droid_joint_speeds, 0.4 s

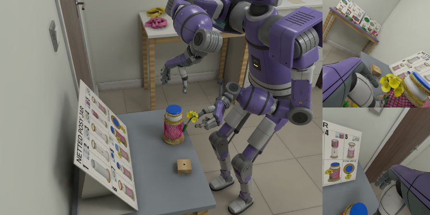R joints 134 -4 -99 80 87 -115 147, 493 49 1044, 3 0 -100, 37 -93 1, 77, tips 15 1 125, 22 92 126, 4 93 126, -13 93 122. L joints 10 13 -47 123 -73 -75 152, 399 77 853, 91 -27 -33, -27 -96 4, 14, tips 15 -27 124, 15 -67 126, 7 -43 74, -10 -40 66. Torso joints 414. Camera 933 779 1588, -37 -70 -60, -88 47 0

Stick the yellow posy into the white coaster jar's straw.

[0.00, 0.00, 0.00, 0.00, 0.00, 0.00, 0.00, 0.20, 0.000, 0.000, 0.000, 0.000, 0.000, 0.000, 0.000, 0.000, 0.000, 0.000, 0.000, 0.000, -0.20, 0.23, 0.06, 0.25, 0.00, 0.00, 0.05, 0.86, 0.000, 0.000, 0.000, 0.000, 0.000, 0.000, 0.000, 0.000, 0.000, 0.000, 0.000, 0.000, -0.001]
